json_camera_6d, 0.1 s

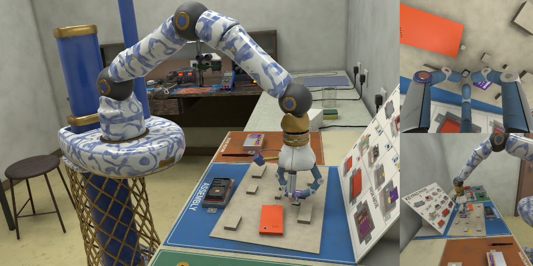R 241 162 858, 10 94 32, 45 -33 83, 19, tips 0 -18 132, 15 9 132, -15 9 132. Base. Camera 474, -10 -94 -32
{"arm": {"position": [0.241, 0.162, 0.858], "rotation": [-0.887, -0.062, 0.459, 0.451, -0.334, 0.828], "gripper": 0.019, "thumb": [0.000, -0.018, 0.132], "index": [0.015, 0.009, 0.132], "middle": [-0.015, 0.009, 0.132]}, "base": [0.000, 0.000, 0.000]}

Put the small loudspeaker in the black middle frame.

{"arm": {"position": [0.242, 0.169, 0.860], "rotation": [-0.886, -0.062, 0.459, 0.451, -0.334, 0.828], "gripper": 0.020, "thumb": [0.000, -0.018, 0.132], "index": [0.015, 0.010, 0.133], "middle": [-0.015, 0.009, 0.133]}, "base": [0.000, 0.000, 0.000]}
